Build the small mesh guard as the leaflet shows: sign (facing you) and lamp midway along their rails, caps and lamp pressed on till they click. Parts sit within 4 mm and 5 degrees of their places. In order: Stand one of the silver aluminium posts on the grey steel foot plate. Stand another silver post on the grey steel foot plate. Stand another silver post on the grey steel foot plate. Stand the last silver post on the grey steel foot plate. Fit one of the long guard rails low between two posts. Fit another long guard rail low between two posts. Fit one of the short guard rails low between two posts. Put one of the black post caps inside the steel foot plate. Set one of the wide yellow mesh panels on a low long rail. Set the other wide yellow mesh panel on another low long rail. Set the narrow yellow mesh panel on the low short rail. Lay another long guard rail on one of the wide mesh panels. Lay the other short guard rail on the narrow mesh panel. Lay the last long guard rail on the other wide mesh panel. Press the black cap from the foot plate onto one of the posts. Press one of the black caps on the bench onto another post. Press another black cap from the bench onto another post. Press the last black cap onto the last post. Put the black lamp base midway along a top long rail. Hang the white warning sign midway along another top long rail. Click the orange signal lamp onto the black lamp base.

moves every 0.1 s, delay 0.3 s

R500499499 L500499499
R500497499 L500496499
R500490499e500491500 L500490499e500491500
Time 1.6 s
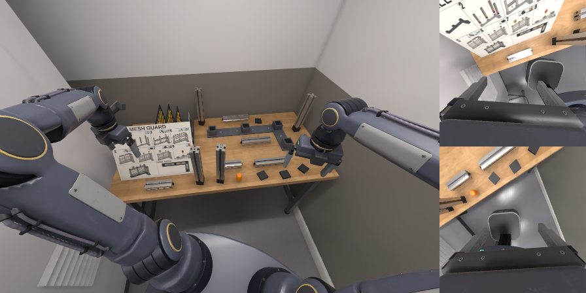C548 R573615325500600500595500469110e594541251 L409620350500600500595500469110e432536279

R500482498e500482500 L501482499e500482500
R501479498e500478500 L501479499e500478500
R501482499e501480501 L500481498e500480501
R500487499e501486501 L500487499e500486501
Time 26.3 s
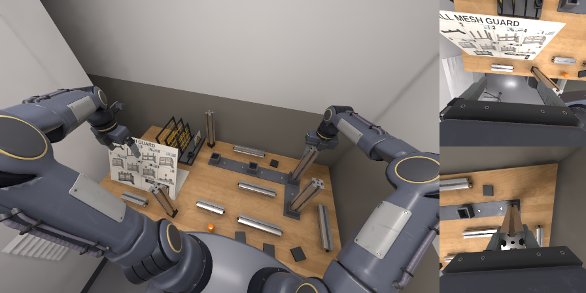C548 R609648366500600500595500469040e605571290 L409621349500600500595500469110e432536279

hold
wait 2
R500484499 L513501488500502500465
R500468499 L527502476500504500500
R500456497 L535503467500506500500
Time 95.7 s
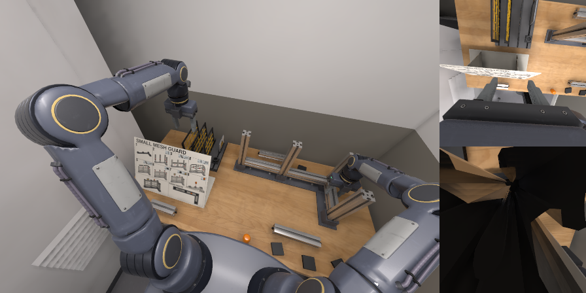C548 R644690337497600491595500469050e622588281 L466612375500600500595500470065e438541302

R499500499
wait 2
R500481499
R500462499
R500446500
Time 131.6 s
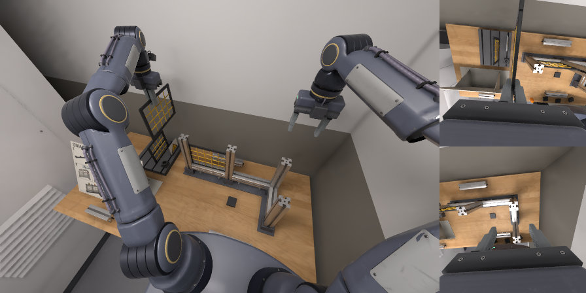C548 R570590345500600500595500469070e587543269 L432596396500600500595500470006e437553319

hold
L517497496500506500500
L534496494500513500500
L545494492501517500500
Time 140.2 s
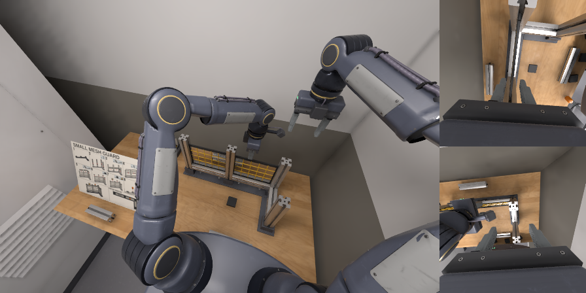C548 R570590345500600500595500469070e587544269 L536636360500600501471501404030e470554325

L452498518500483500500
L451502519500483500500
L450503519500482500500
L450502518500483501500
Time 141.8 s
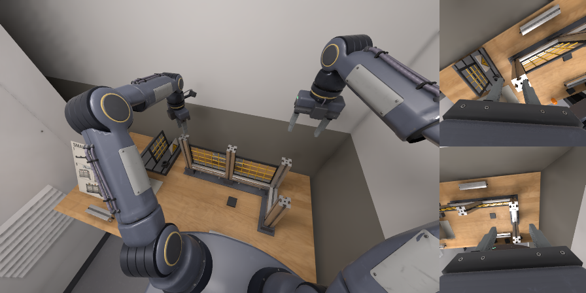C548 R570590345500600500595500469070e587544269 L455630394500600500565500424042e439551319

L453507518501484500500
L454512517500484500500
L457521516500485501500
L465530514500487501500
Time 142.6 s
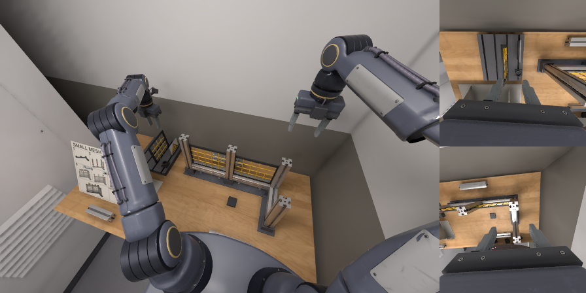C548 R570590345500600500595500469070e587544269 L415641410500600499593500464042e431572334

L501515499e496508502
L501504499500500500500e497506501
hold
hold
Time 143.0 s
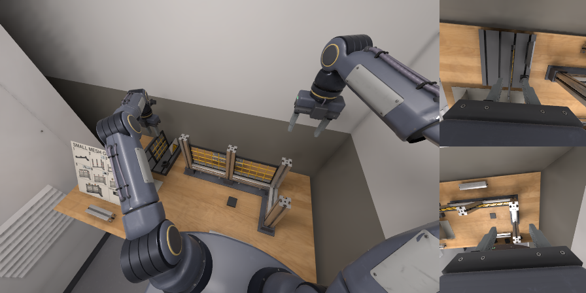C548 R570590345500600500595500469070e587544269 L410658412500600500595500469042e428580337

hold
hold
hold
hold
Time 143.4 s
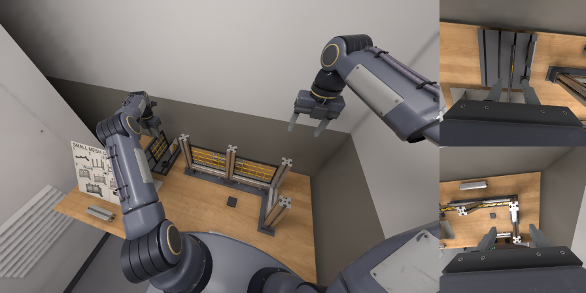C548 R570590345500600500595500469070e587544269 L410659412500600500595500469042e427581337

L502498498
hold
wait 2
L501509498
L501519498
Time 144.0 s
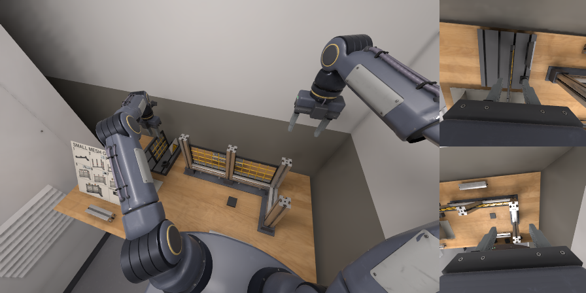C548 R570590345500600500595500469070e587544269 L410659412500600500595500469042e427581337

L501523498500499500500
L501522499
L501519499
L500514499
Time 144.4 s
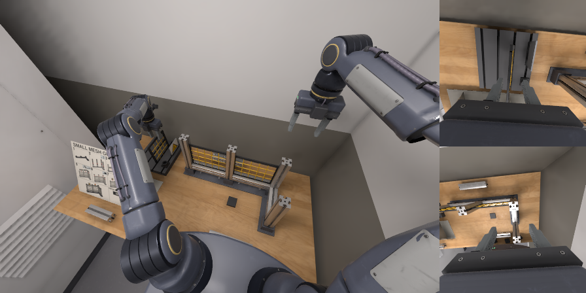C548 R570590345500600500595500469070e587544269 L410664412500600500595500469042e427582338

L500507498
hold
hold
L501499499500500500460
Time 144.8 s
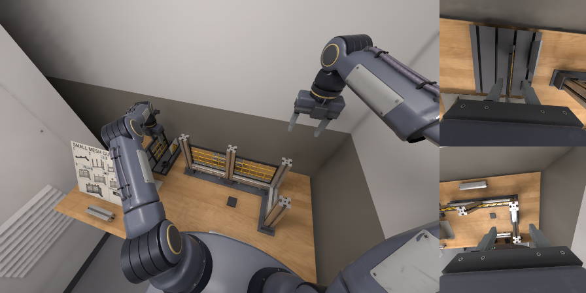C548 R570590345500600500595500469070e587544269 L410672412500600500595500470042e427586339

L501499499500500500460
L501499499500500500460
L501498499501500500467
hold
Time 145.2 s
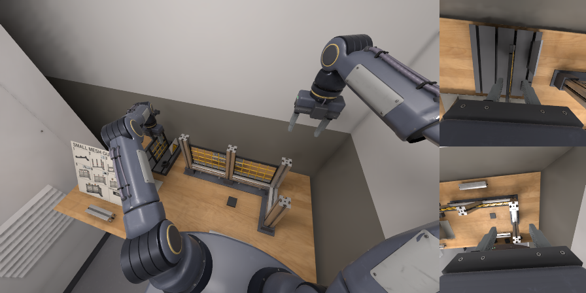C548 R570590345500600500595500469070e587544269 L410673412500600500595500470040e427587339

L500498498500500500500
hold
hold
hold
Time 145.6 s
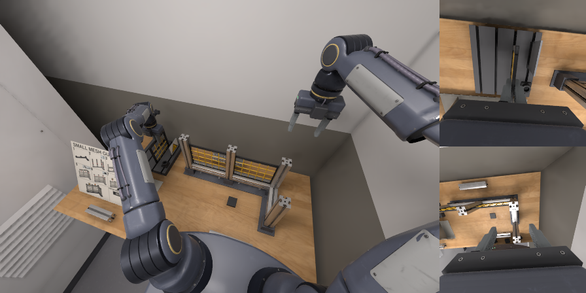C548 R570590345500600500595500469070e587544269 L411672412500600500595500470006e427586339

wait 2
R507499499500506500500 L501481499
R513499500500512500500 L501462499
R517500500500516500500 L501448499
R518500500500517500500 L501445499
R518500501500518500500 L500442499
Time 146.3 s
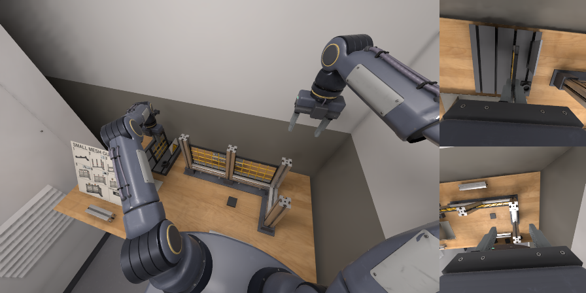C548 R571590345500600500594500466070e587544269 L411670411500600500595500470005e427585339

R518499501501519500500 L500443498
R519499500501518500500 L502444498
R520499500500519500500 L503441497
R520500501500519500500 L507441493
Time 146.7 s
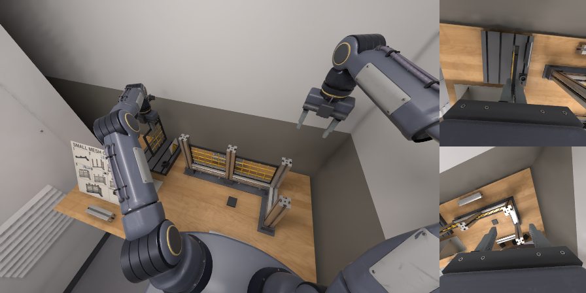C548 R578590346500600500582499443070e588544269 L410647412500600500595500470005e429577336

R519500501500519500500 L513445489
R520500501500519500500 L520449482
R520500500500519500500 L528454476
R520499500501519500500 L535462470
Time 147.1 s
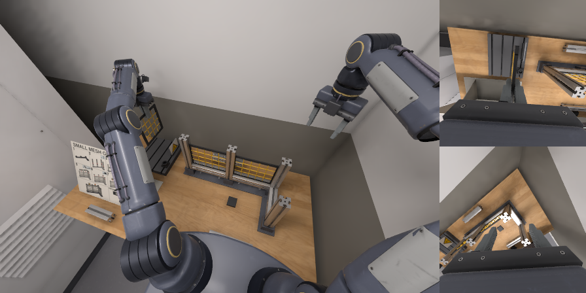C548 R586590347500600500562500422070e589544269 L412622410500600500595500470005e432573335

R519499500501519500500 L539470466
R519500501500519500500 L542479464
R519500501500519500500 L544485463
R520500502500519500500 L545488462
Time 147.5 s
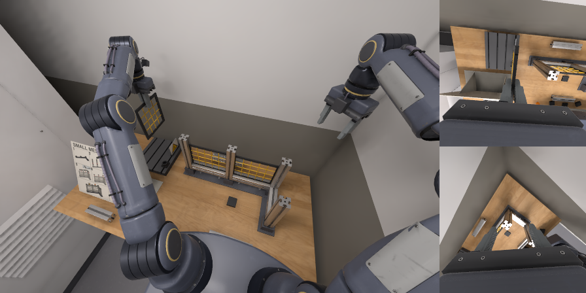C548 R595590348500600500537500407070e589545270 L423603401500600500595500470005e436558324

R519499501500519500500 L544489462
R519499501500520500500 L545489462
R519500501500519500500 L546489463
R517500501501517500500 L546489464
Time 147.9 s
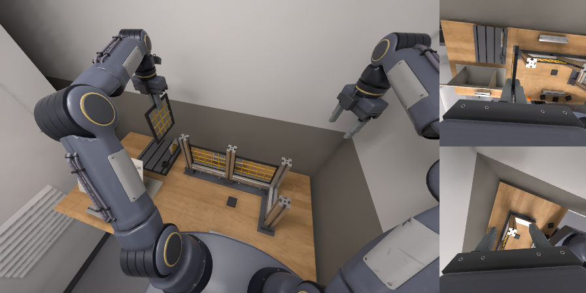C548 R602590349500600500513500401070e590547273 L439596388500600501595500470005e438544307

R514499500501515499500 L546489465500501500500
R510499500500511499500 L547489466
R507499500500507500500 L549489468
L550489470
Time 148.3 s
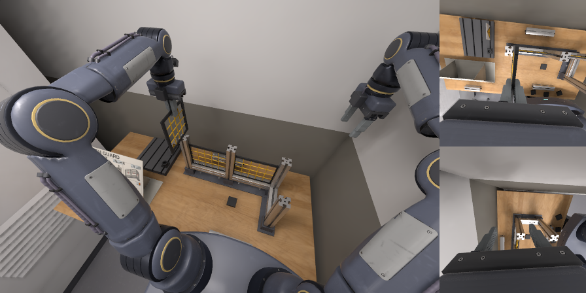C548 R611590350499600500480500402070e591549276 L461592370500600501595500470005e438538294

L551490472
L551490475
L553490477
L553490479
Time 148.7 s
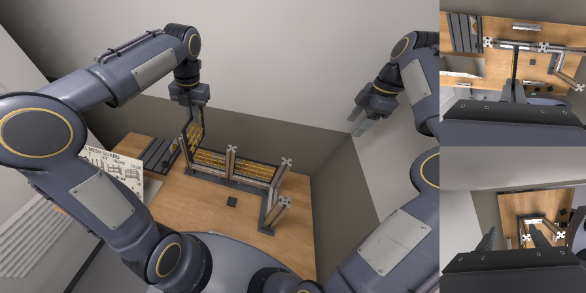C548 R614590351500600500469500405070e592551278 L482587356500600501595501470005e440536290

L554489480
L555489481
L554490482e535506520
L554490482
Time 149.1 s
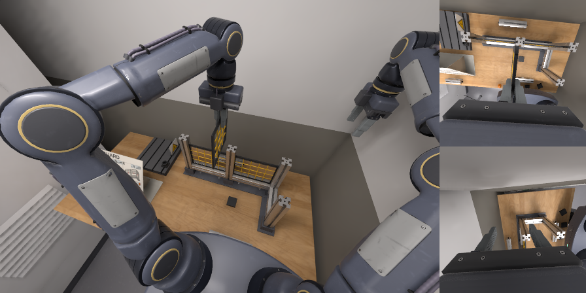C548 R614590351500600500469500405070e592550278 L505583346499600501595501470005e447536295

L553490483
L555490482
L554493482
L553502482
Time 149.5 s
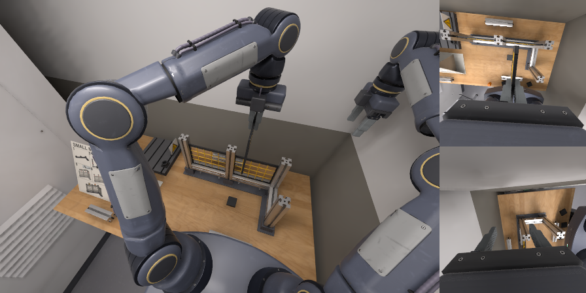C548 R614590350500600500469500405070e591550278 L530579338499600500595501470005e462538302

L549512483
L536528488
L523540492
L510539496
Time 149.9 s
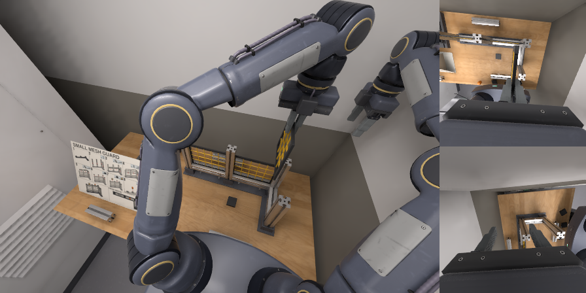C548 R614590350500600500469500405070e591550278 L554577330499600500595501469005e484543304

L502530498
L498516499
L498505500
hold
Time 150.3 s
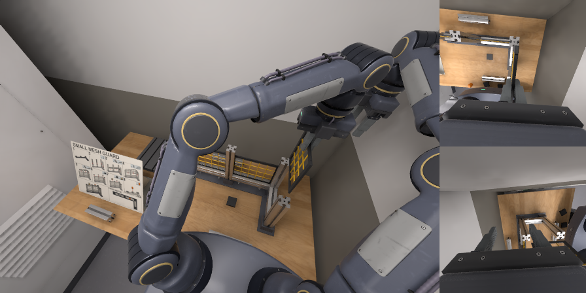C548 R614590350500600500469500405070e591550278 L566592327500600501595501469005e492546305

hold
hold
hold
hold
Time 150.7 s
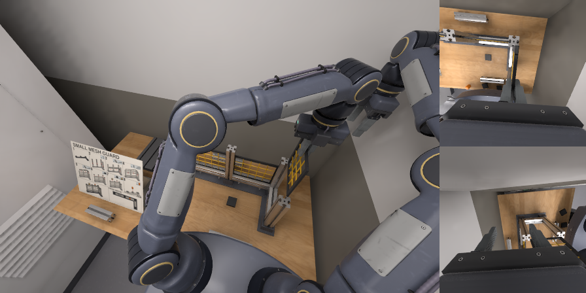C548 R614590350500600500469500405070e591550278 L566596327500600500595500469005e491546306

hold
hold
R497499499 L497499499
L496499499
R497499499
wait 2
L498503500
L498506502501500499500
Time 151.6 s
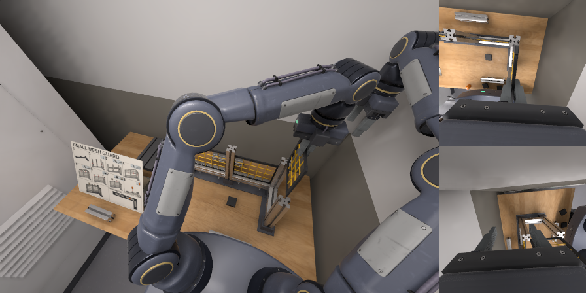C548 R614590350500600500469500405070e591550277 L566596327500600501595500469005e490546306

L498507502502500499500
L498507501502500499500
L498508501
L498509500
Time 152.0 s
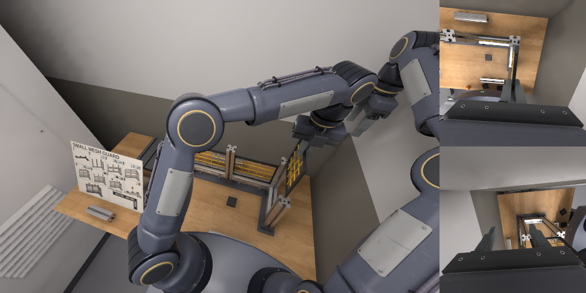C548 R614590350500600500469500405070e591550277 L565598327500600501595500469005e490546306

L499510499
L499511499
L498510501
hold
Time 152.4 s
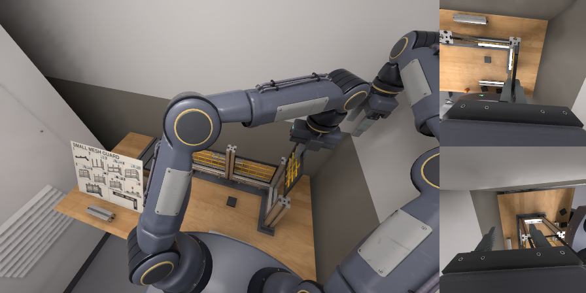C548 R614590350500600500469500405070e591550277 L565601328502600503595499469006e488545306

hold
L499505501
L499504501
L499497501
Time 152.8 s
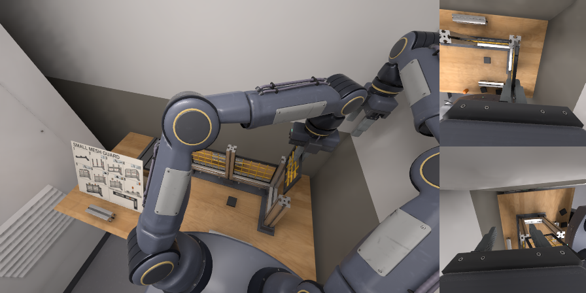C548 R614590351500600500469500405070e591550278 L566603328502600504595499469006e488545306

L499489501
L499483499498500501500
L498483495496500501500
L498489495493500502500
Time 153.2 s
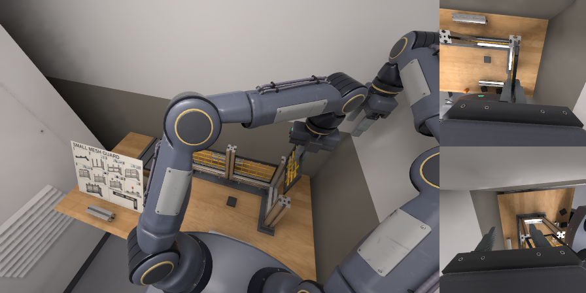C548 R614590351500600500469500405070e591550278 L565602328501600502595500469006e489546306

L499496496492500503500
L499499498495500502500
hold
hold
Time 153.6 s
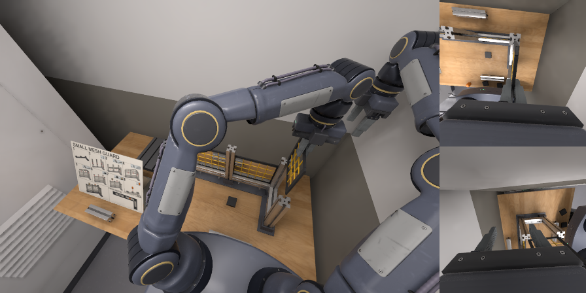C548 R614590350500600500469500405070e591550278 L565597327498600495595500469005e491547307

hold
hold
hold
hold
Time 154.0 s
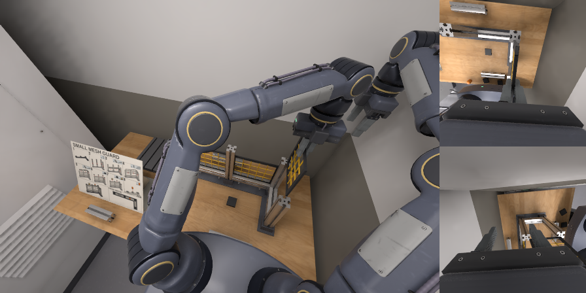C548 R614590350500600500469500405070e591550277 L565597327497600492595500469005e493548308

L498503499
L498507500499500500500
L498509500
L498510500
L498511499
L499510499
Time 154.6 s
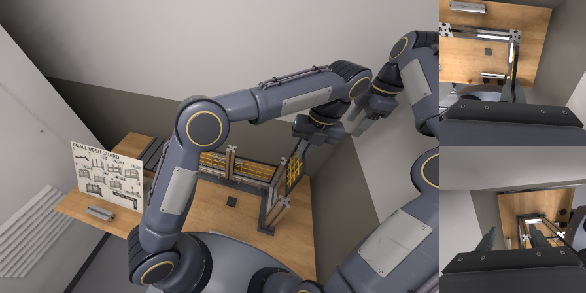C548 R614590350500600500469500405070e591550278 L565599327497600491595500469005e492549308

L498506499
hold
hold
hold
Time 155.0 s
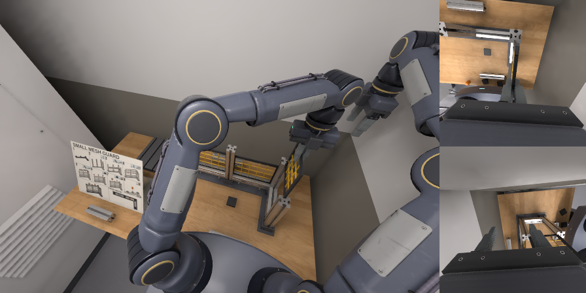C548 R614590350500600500469500405070e591550277 L565604327497600491595500469005e492549309

L499513499e500504506
L499528500
L499535500
L498536500
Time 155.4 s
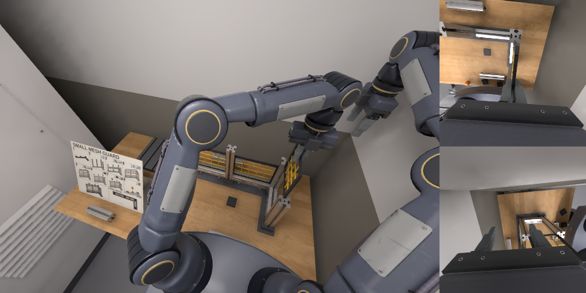C548 R614590350500600500469500405070e591550277 L565604327497600491595500469005e492549309

L498537499
L499537499
L499538499
L498537499
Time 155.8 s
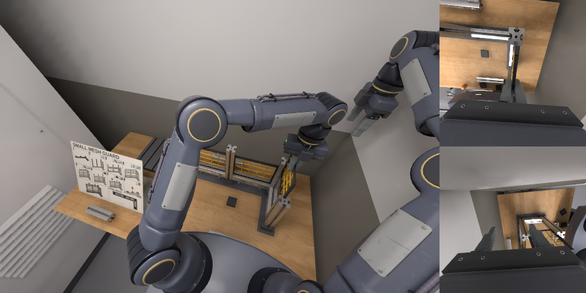C548 R614590350500600500469500405070e591550277 L565619327497600491595500469005e491551312

L498537499
L499536500
L499533500
L498526499e506511509
